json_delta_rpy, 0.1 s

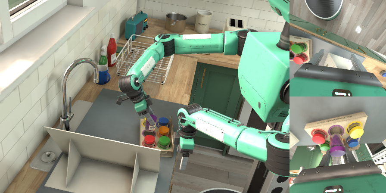R 560 -73 150, -54 13 -83, -21 -98 -1, 47. L 507 199 164, 1 0 -100, 20 98 0, 90. Base. Camera 935 1098 1071, -23 -81 -55, -97 21 9

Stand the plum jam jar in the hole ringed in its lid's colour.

{"right": {"position": {"x": 0.0, "y": -0.2, "z": -5.3}, "rotation": {"roll": -0.3, "pitch": 0.0, "yaw": 0.1}, "grip": 0.33}}
